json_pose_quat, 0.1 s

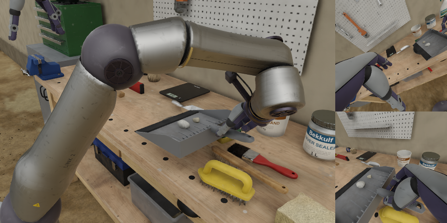R 350 -557 170, 17 58 -79, 92 -37 -7, 16, tips 17 26 137, 23 59 138, 6 57 138, -11 28 71. L 319 -36 398, 0 0 -100, -91 41 0, 106, tips 17 12 136, 28 -115 137, 5 -116 138, -18 -116 134. Camera -270 -600 516, 85 28 -44, 31 -95 0
{"right": {"position": [0.350, -0.557, 0.170], "rotation": [0.207, -0.792, -0.519, -0.245], "gripper": 0.016, "thumb": [0.017, 0.026, 0.137], "index": [0.023, 0.059, 0.138], "middle": [0.006, 0.057, 0.138], "ring": [-0.011, 0.028, 0.071]}, "left": {"position": [0.319, -0.036, 0.398], "rotation": [0.001, 0.541, -0.841, 0.001], "gripper": 0.106, "thumb": [0.017, 0.012, 0.136], "index": [0.028, -0.115, 0.137], "middle": [0.005, -0.116, 0.138], "ring": [-0.018, -0.116, 0.134]}}

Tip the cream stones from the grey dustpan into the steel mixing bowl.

{"right": {"position": [0.325, -0.597, 0.169], "rotation": [0.207, -0.795, -0.513, -0.248], "gripper": 0.001, "thumb": [0.014, 0.067, 0.121], "index": [0.021, 0.040, 0.129], "middle": [0.005, 0.041, 0.128]}, "left": {"rotation": [0.000, 0.541, -0.841, 0.000]}}
